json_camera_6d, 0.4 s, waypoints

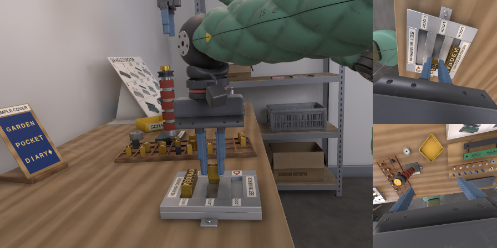R -57 -310 1061, 8 98 20, 10 -21 97, 110. L 45 73 545, 7 98 21, -99 4 17, 17. Camera 234, -7 -98 -20
{"right": {"position": [-0.057, -0.310, 1.061], "rotation": [-0.992, 0.054, 0.110, 0.097, -0.208, 0.973], "gripper": 0.110}, "left": {"position": [0.045, 0.073, 0.545], "rotation": [-0.154, 0.215, -0.964, -0.985, 0.038, 0.165], "gripper": 0.017}}

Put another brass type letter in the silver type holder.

{"right": {"position": [-0.057, -0.310, 1.061], "rotation": [-0.993, 0.053, 0.110, 0.097, -0.207, 0.973], "gripper": 0.110}, "left": {"position": [0.045, 0.073, 0.548], "rotation": [-0.153, 0.215, -0.964, -0.985, 0.038, 0.165], "gripper": 0.000}}
